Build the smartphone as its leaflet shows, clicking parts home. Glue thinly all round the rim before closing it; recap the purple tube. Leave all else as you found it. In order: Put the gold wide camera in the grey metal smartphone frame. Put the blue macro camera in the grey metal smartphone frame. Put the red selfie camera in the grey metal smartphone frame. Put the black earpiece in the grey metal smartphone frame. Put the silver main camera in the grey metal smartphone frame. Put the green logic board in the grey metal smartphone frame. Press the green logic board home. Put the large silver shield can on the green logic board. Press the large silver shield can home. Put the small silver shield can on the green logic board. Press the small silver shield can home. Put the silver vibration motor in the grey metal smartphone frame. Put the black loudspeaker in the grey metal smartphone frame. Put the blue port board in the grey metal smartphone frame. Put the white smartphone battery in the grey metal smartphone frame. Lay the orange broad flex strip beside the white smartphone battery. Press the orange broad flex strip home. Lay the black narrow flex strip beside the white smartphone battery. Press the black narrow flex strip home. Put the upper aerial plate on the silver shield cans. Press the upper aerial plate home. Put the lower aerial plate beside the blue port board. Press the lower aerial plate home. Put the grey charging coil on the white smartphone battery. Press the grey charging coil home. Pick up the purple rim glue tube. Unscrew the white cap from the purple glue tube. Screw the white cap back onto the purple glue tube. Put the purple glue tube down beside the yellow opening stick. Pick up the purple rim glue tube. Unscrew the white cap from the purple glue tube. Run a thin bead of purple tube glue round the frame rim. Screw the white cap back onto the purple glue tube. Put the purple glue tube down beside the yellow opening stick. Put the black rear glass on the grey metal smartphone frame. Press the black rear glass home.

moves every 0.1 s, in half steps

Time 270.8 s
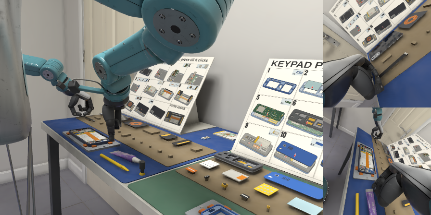C512 R470556412500600500493500600000t521544580i517548624m506544574e509487329 L419566507501600501427502432000t518463606i518443608m506457574e329502485

Li501505500
Lt500503500i500501500
Lt500501498i500502498m500500499
Lm500500497
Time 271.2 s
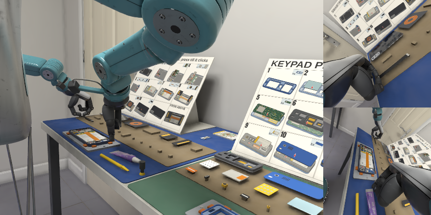C512 R470556412500600500493500600000t521544580i517548624m506544574e509487329 L419566507501600501427502432000t518464606i519445607m506457573e329502485

Lt500498499i500503499
Lm500500497
Lm500500497
Lm500500497
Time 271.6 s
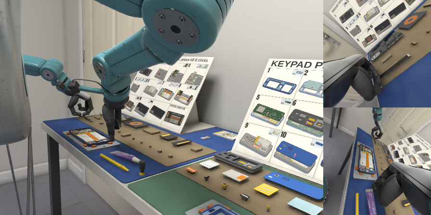C512 R470556412500600500493500600000t521544580i517548624m506544574e509487329 L419566507501600501427502432000t517464606i519445608m507457569e329502485

L500496500t501497499m500500497
L500478500m500499498
L502460496
L511452473
